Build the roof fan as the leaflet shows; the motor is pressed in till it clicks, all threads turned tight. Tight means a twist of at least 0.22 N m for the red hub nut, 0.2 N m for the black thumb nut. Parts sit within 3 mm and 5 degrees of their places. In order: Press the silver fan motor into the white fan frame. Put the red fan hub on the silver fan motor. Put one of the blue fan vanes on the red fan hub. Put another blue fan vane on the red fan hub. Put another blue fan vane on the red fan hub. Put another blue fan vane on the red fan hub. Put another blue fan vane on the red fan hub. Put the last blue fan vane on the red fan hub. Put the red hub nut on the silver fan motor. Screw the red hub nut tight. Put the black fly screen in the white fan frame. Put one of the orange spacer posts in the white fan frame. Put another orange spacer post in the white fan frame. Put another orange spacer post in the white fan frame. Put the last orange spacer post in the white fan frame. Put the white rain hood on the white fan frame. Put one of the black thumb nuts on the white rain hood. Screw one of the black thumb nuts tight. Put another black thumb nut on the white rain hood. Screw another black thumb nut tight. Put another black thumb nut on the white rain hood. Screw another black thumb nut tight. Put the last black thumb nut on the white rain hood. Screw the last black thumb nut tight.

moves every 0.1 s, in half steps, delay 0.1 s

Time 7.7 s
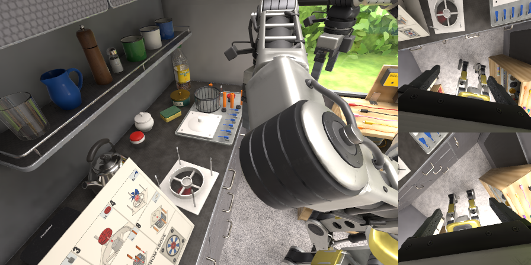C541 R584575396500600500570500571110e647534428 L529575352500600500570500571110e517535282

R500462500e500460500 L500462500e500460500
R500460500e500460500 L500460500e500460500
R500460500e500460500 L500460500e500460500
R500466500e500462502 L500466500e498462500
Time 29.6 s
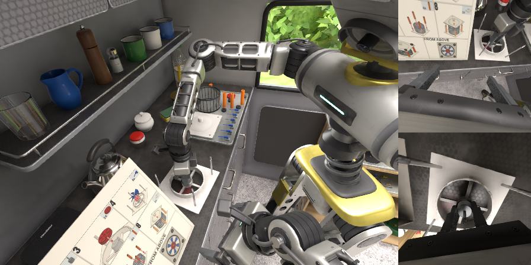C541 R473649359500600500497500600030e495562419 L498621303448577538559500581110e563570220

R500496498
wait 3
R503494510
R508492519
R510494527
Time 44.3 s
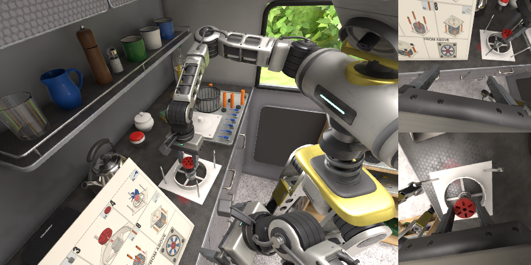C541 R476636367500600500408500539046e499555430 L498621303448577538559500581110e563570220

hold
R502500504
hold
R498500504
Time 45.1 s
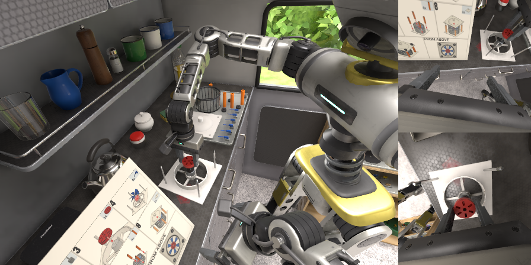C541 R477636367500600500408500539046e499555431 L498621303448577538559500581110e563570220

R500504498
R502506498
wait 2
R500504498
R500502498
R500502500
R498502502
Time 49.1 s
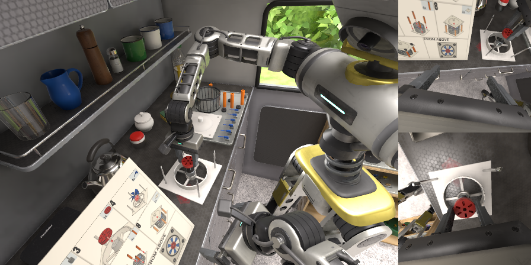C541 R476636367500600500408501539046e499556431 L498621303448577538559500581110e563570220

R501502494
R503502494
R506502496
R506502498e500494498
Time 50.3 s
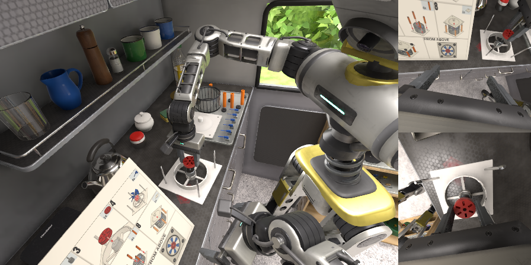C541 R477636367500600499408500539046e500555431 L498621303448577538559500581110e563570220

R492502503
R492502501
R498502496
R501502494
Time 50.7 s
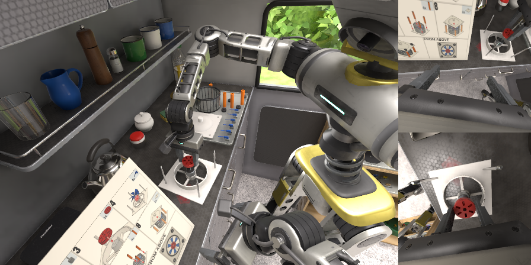C541 R476636368501600500408501539046e500555431 L498621303448577538559500581110e563570220

R501504494
R502506498
R502506498
hold
hold
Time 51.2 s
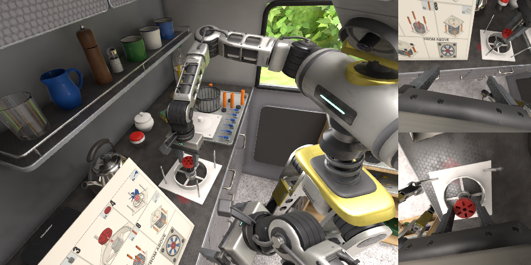C541 R476636367500600500408500539046e499555431 L498621303448577538559500581110e563570220

R502496498
R502484498
R500474498
R500474500
hold
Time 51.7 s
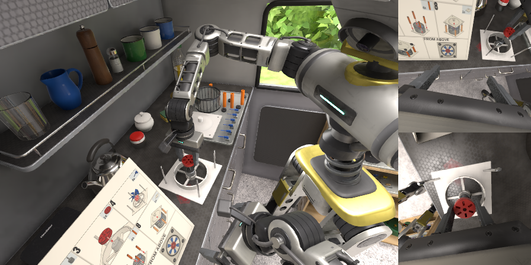C541 R477633367500600500408500539046e500554431 L498622303448577538559500581110e563570220

R498500500
hold
R500504500
hold
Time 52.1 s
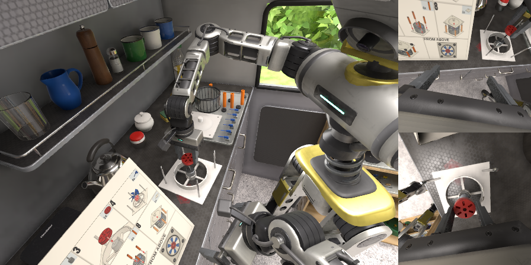C541 R476632367500600500408500539046e500553431 L498621303448577538559500581110e563570220

hold
hold
R502512500
R502522500
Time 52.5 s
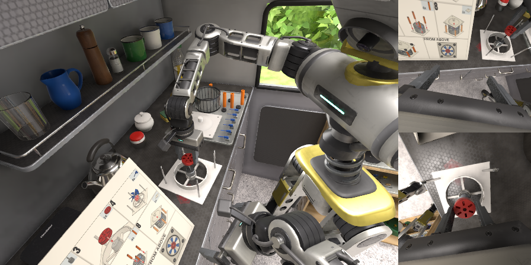C541 R477632367500600500408500539046e500554431 L498621303448577538559500581110e563570220

R502520500
R500512500
R500510500
R500512500
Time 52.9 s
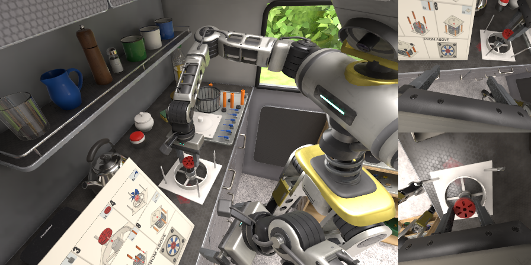C541 R477636367500600500408500539046e499555431 L498621303448577538559500581110e563570220

R500514502
R500514502e498500494
R500514500
R500512500
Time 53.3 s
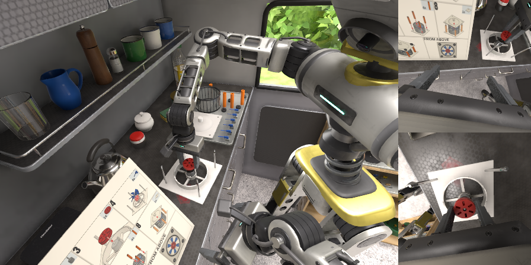C541 R477639367500600500408500539046e499556430 L498622303448577538559500581110e563570220

R500508500
hold
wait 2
R500506500
R500514500
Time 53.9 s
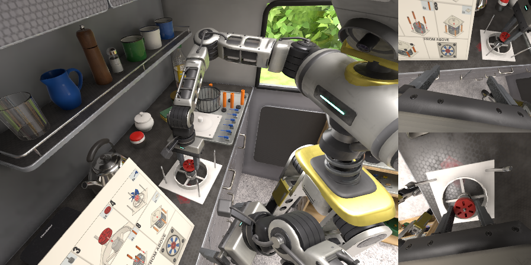C541 R477640367500600500408500539046e499557430 L498621303448577538559500581110e563570220

R500516500
R500516500
R500514500
R500510500500500500511
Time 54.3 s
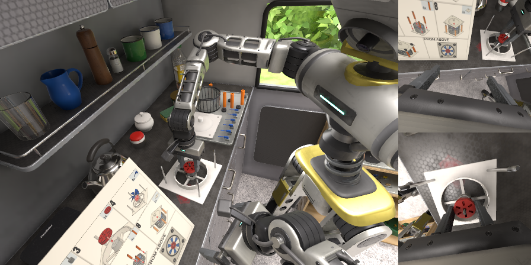C541 R477643367500600500408500539046e498559429 L498621303448577538559500581110e563570220

R500506500
hold
hold
hold
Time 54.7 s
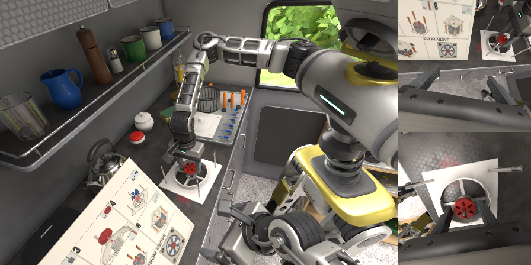C541 R477645367500600500408500539057e498559429 L498622303448577538559500581110e563570220

hold
R500480500
R502462502500500500464
R507464515502506500500
R517478535502516500500
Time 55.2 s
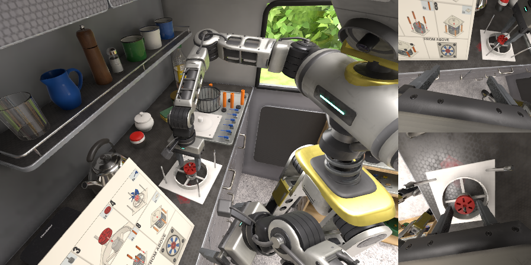C541 R477640368500600500408500539040e499558430 L498622303448577538559500581110e563570220

R527488556504526498500
R536492571504532498500e539490561
R543494583504536498500e550490568
R546492589504540496500
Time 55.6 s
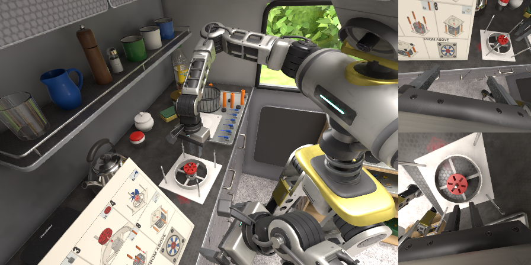C541 R483637381501600502418500557021e505555440 L498621303448577538559500581110e563570220

R548492590506540496500
R548492590506540496500
R548490588503540494500
R548490590503540494500
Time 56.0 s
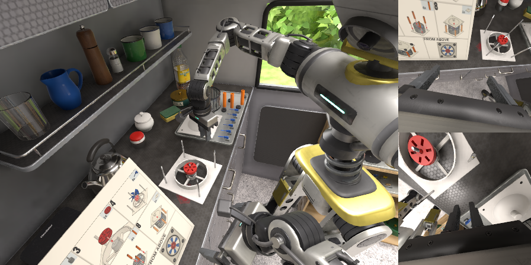C541 R493635401505600504439500579021e520556457 L498622303448577538559500581110e563570220

R546490591503542494500
R546492591503542494500
R548492588504540496500
R548490588503540494500
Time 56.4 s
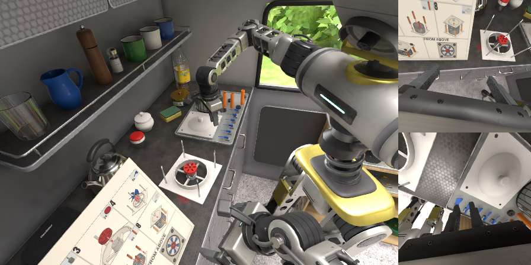C541 R503633420511599503467501594021e542562469 L498622303448577538559500581110e563570220

R548490588501540494500
R546492591501540494500
R548492590501542494500
R548490588501542494500e583526489
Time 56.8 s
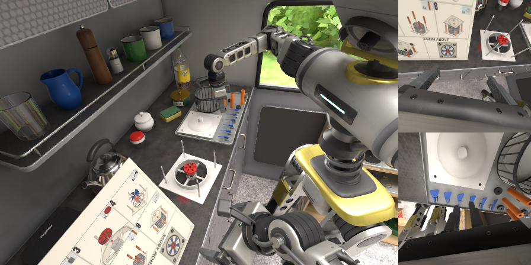C541 R514631440515599500497501600021e567570473 L498621303448577538559500581110e563570220

R545490585500540494500e571522486
R541494581500536494500e555508487
R536498569500530494500e544486492
R526502552500524496500
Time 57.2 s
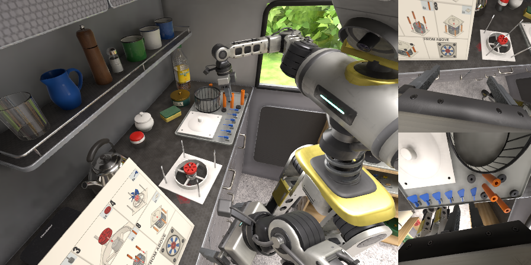C541 R523629458519598494526501597021e583574471 L498621303448577538559500581110e563570220

R514504527502514498500
R503506508
hold
R498502500
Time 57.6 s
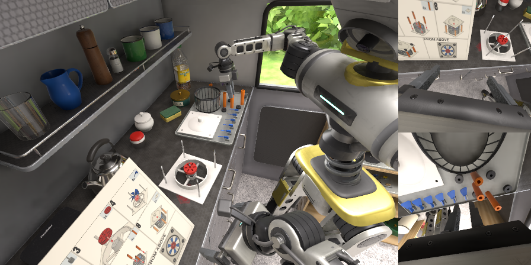C541 R526630463520598493535500594021e587572470 L498621303448577538559500581110e563570220

R500502500
hold
hold
hold
R508518497500500500494
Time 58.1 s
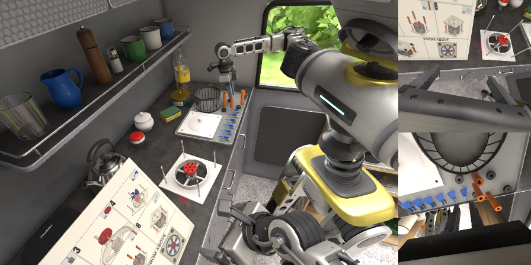C541 R526631464520598493534500594021e587572470 L498621303448577538559500581110e563570220

R516538495
R524554494e517508493
R526562494500498500500
R521554492
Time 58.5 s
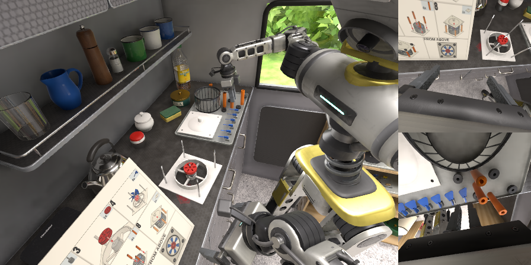C541 R529638463520598493534500594015e589572469 L498621303448577538559500581110e563570220

R516540495
R512530495
R510524497
hold
